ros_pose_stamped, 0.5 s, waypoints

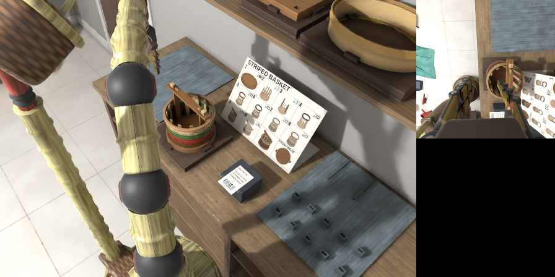R 434 526 381, 1 0 -100, 100 -10 1, 60. Base. Camera -114 -358 1223, 44 47 -77, 71 -71 -3
pose: {position: {x: 0.4337, y: 0.5259, z: 0.3811}, orientation: {x: 0.740, y: 0.672, z: 0.002, w: 0.003}}
gripper: {position: 0.0602}
base: {forward: 0.0000, left: 0.0000, turn_left: 0.000}

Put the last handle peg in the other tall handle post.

finished: true
